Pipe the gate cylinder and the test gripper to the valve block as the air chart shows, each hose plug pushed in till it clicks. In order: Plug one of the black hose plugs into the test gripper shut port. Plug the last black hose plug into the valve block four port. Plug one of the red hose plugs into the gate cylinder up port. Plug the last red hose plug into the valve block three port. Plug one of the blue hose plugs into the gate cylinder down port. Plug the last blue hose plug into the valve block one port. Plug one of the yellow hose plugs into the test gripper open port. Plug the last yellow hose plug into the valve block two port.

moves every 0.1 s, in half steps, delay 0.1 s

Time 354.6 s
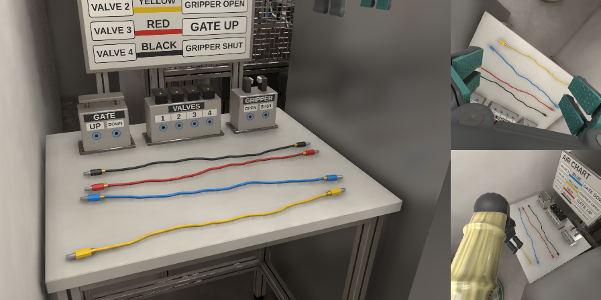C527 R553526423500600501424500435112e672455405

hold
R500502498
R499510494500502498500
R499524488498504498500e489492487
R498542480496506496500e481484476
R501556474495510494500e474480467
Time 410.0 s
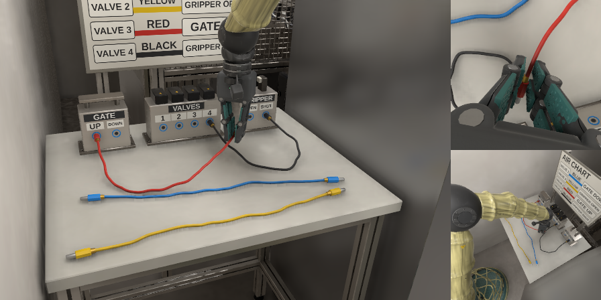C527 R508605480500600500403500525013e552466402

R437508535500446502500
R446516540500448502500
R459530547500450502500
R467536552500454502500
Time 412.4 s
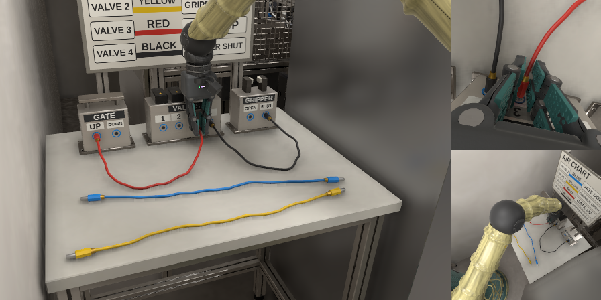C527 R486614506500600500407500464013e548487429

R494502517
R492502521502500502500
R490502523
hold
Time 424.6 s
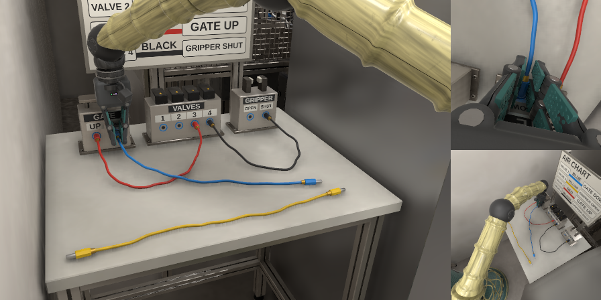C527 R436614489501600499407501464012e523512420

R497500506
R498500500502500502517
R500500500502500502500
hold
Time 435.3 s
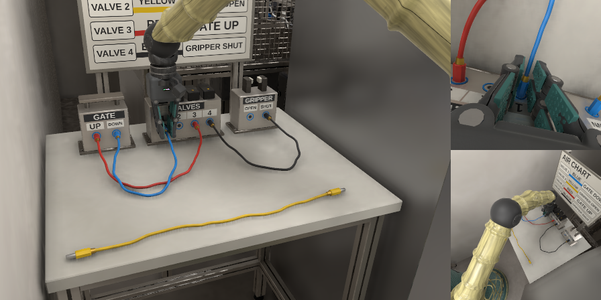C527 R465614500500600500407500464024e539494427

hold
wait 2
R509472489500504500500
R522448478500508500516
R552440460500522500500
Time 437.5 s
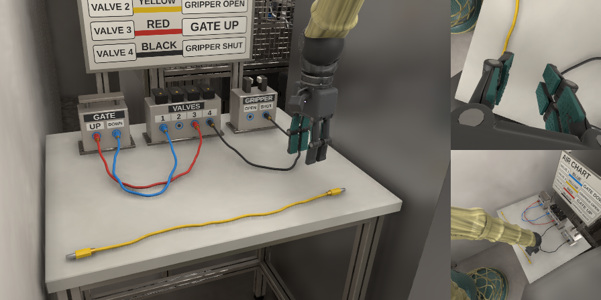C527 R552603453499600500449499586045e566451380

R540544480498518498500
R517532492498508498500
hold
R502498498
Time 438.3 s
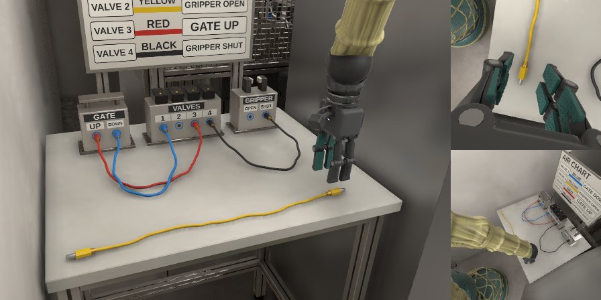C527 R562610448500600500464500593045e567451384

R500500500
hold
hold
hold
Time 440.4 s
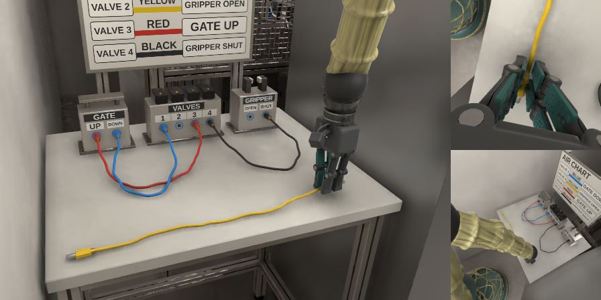C527 R562617448500600500452500587012e568453393

R463450568500446500500
R455478587500444500500
R452492592500446500500
R451496590500446500500
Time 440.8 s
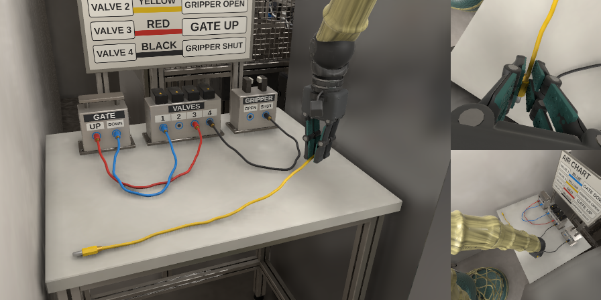C527 R555606461500600500422500563012e573451393

R451496590502444502500
R451496590502446502500
R451496590502446502500
R451498590500446502500
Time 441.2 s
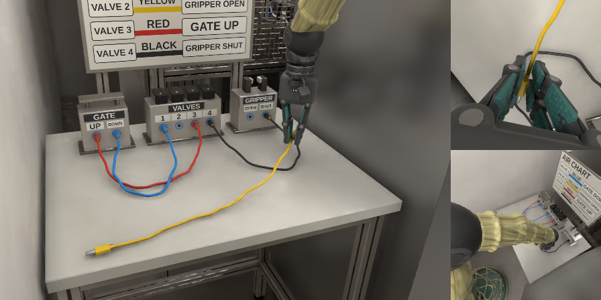C527 R544605481501600500403501526012e575456409

R451504590500444502500
R453512590502446502500
R461528585502450502500
R466540576502456502500
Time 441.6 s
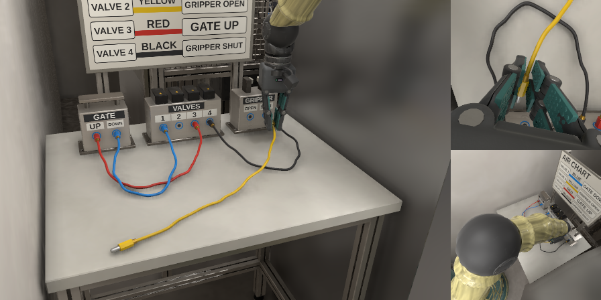C527 R534606501500600499401500485012e577464427

R473534563502474502500
R481520550
R489506525502498500500
R496500504
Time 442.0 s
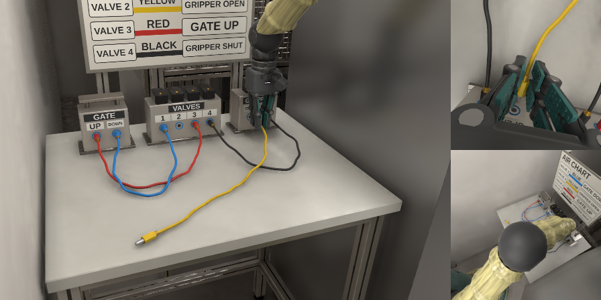C527 R528613516500600500407500464012e576475440

R500498498
hold
hold
hold
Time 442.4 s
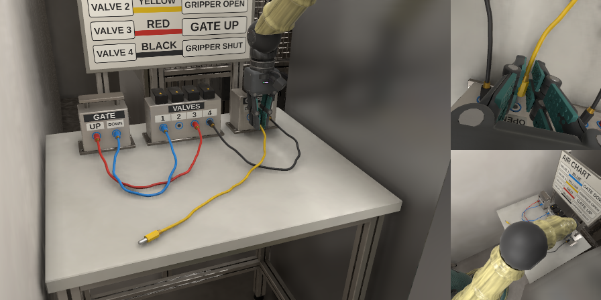C527 R527613517500600500407500464012e576476440

R500498496
hold
hold
R500498498
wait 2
R499500508
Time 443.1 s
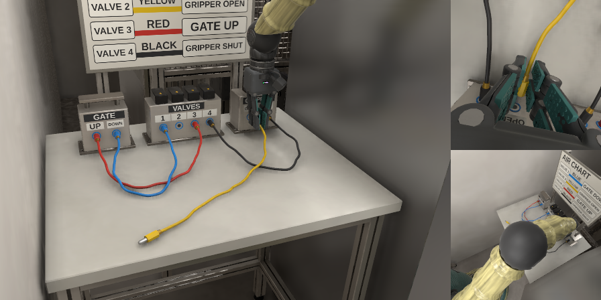C527 R527613516500600500407500464012e576475440

R496500517
R494502517
R496504515
R495500513
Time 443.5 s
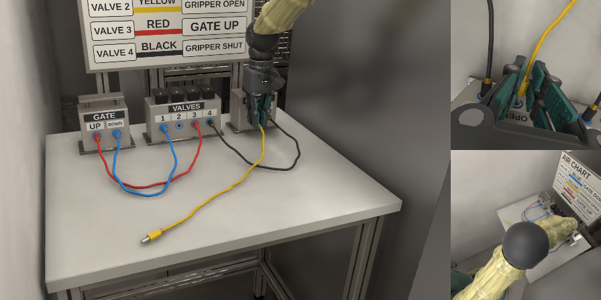C527 R526613519501600500407501464012e575477442

R495498511
hold
R498500504
hold
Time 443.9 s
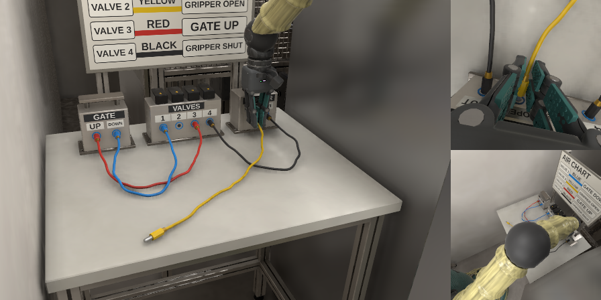C527 R526613521501600500407501464012e575479443

hold
R495500511502500502500
R492500519
R492500521502500502500
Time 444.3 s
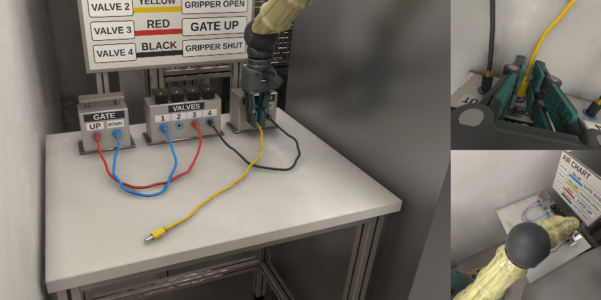C527 R525613522500600500407500464012e575479443

R492500521
R492500519
R495500511
R498500502
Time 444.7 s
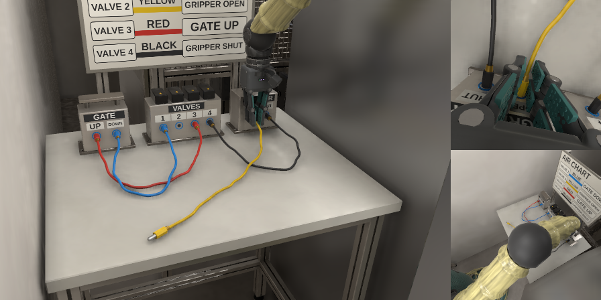C527 R525613523500600500407500464012e575480445

R502498496502500500500
R501498494500500500500
R501498494
hold
hold
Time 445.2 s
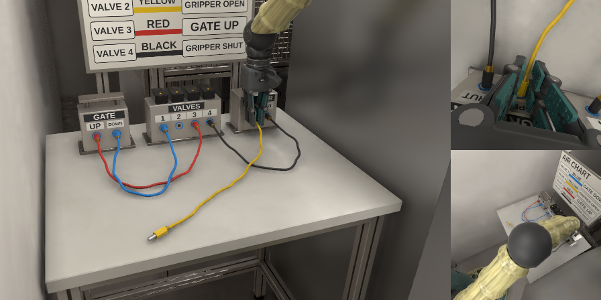C527 R525613523500600501407500464012e575480444

R501498494498500500517
hold
hold
hold
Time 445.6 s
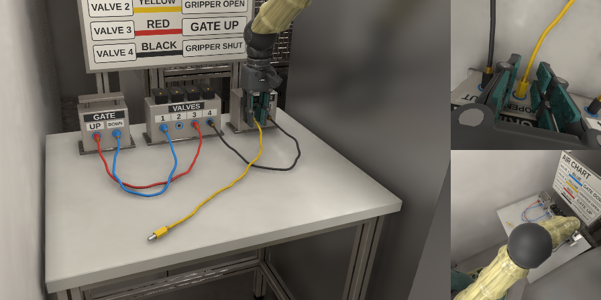C527 R525613523500600500407500464030e575480444

hold
hold
R500472484500496500500
R496446466502488500516
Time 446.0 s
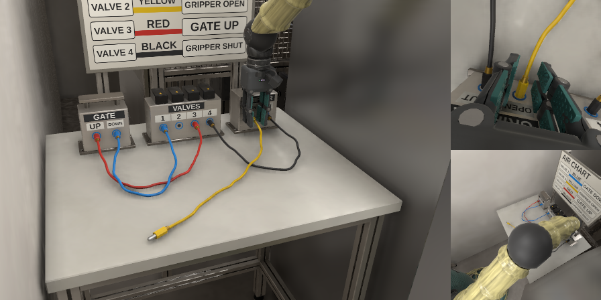C527 R525613522500600499407500464030e575480444

R483440435502470500500
R468456409500452500500
R457478398500444498500
R453496397500442498500
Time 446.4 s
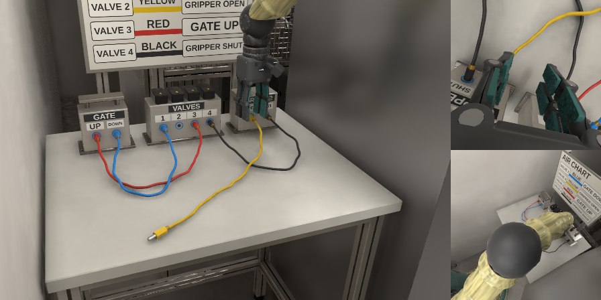C527 R520602507500600501420500440046e579470436

R450500395498440500500
R450500393498442500500
R452500395498442500500
R450500395498442500500
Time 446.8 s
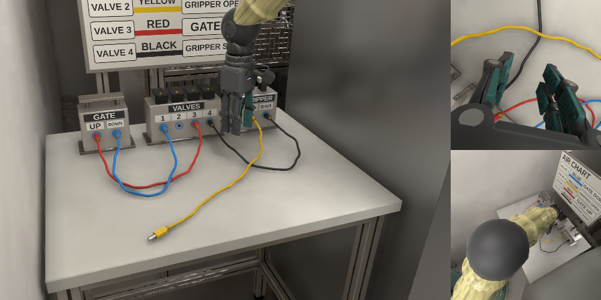C527 R510602484500600501453501412045e579465429

R450500393498442500500e501490488
R452500393498442500500
R452500395498442500500
R450500395498442500500
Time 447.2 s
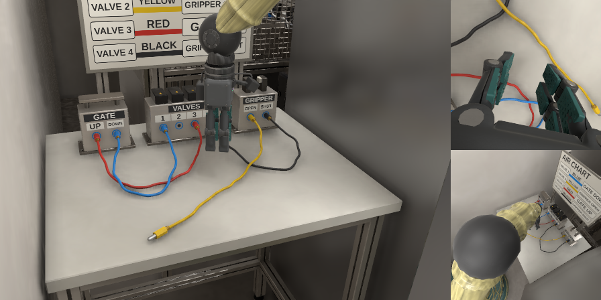C527 R499603461501600500496501400045e578462424

R450500395498440502500
R452502395498442502500
R452502395498442500500
R450502395500442500500
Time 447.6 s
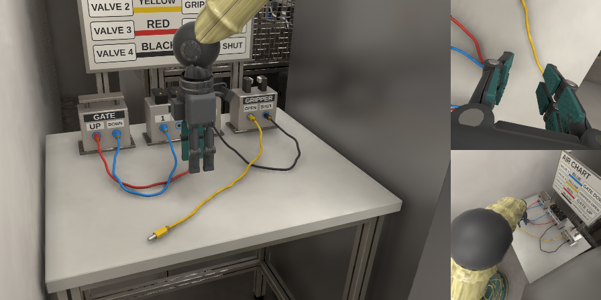C527 R489603438500600500540500408046e575462421

R453506397498444500500
R457514404498448500500
R469532433498462500500
R479544458498476502500
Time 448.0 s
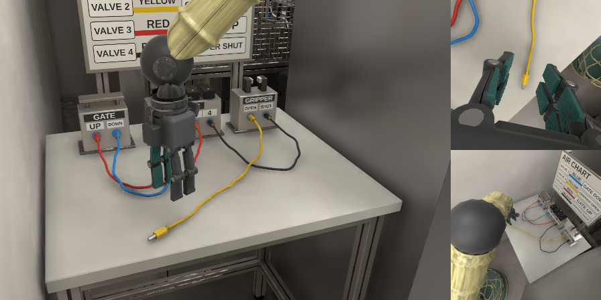C527 R479605417501600501573500432046e567464417

R490532481498488502500
hold
R502498500
hold
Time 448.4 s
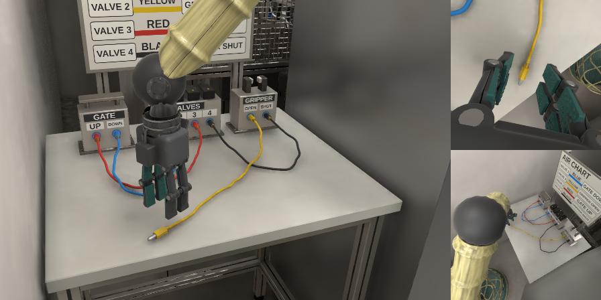C527 R477611413500600500578500438046e561467417

hold
hold
hold
R500500502
hold
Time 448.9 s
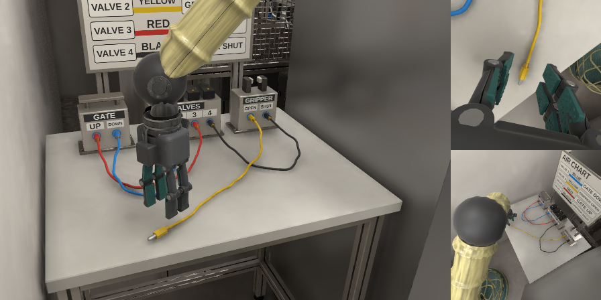C527 R477611413500600500578500437046e562467418

hold
hold
R500526496500504500479
R500554496500506500500
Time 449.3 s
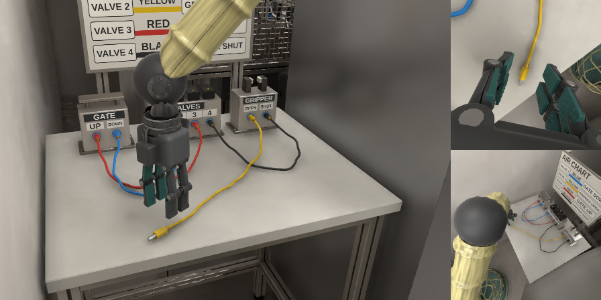C527 R477611413500600500578500437045e562467418

R498560496
R498548498500502500500
R500532498
R502522500
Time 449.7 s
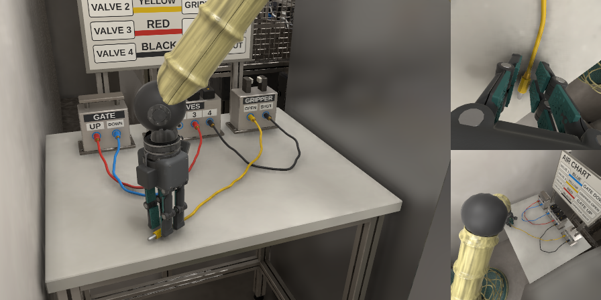C527 R477623413500600500576500435025e554472417

R500510500
R500504500500500500490
R500504500500500500476
hold
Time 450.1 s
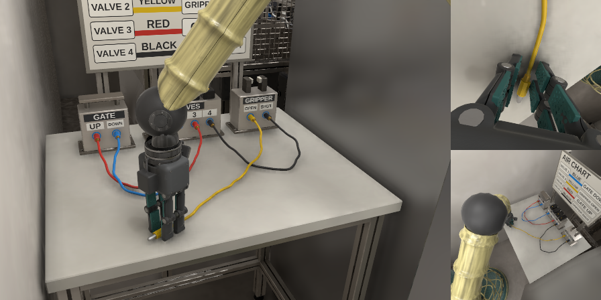C527 R477624413500600500576500435019e553473417

hold
hold
hold
R500472500500508498500
R500440502500520498500e535470492
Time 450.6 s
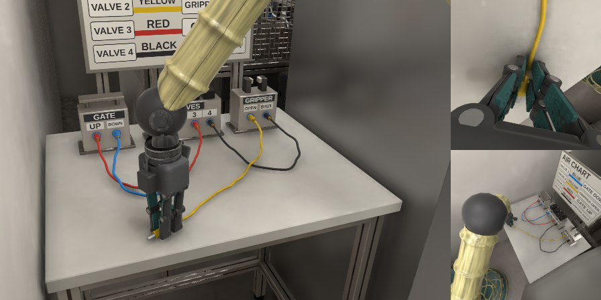C527 R477624413500600500575500434012e553473417

R501422512500534500500
R505428528500546500500
R505446550500552500500
R505468566500554498500
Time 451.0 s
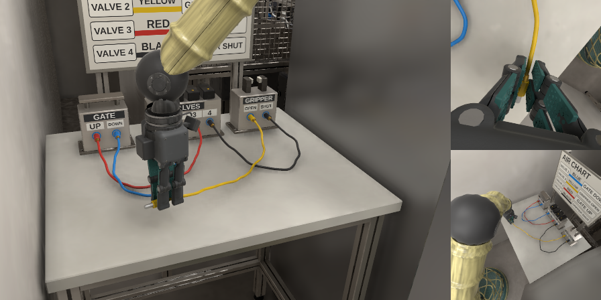C527 R477609417500600500554500416012e561466414

R506484576500554498500
R506494578502552500500
R507498580502552500500
R509496580502552500500
